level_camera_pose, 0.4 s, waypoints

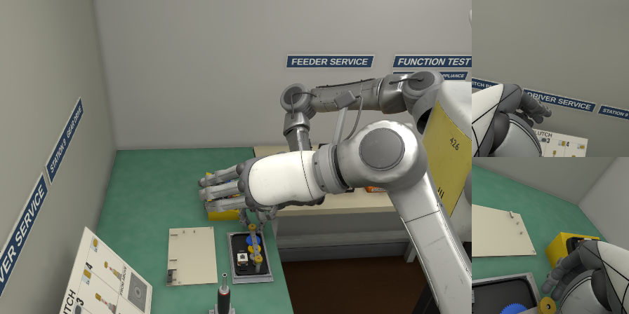R 88 907 933, -3 100 2, -76 -3 65, 31, tips 15 27 134, 25 74 135, 7 74 135, -11 43 71. L 26 382 496, -32 67 67, 91 3 41, 104, tips 9 10 133, 25 -112 135, 7 -113 135, -11 -113 131. Camera 1776, 2 56 83, 100 -4 0
R522727483497600502424497565031t500500500i500500500m500500500r500500500 L506595374468567567591503541104t500500500i500500500m500500500r500500500

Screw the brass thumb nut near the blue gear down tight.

R522726483497600501413497550031i500500501r500500499 L506595374467567567591503541104
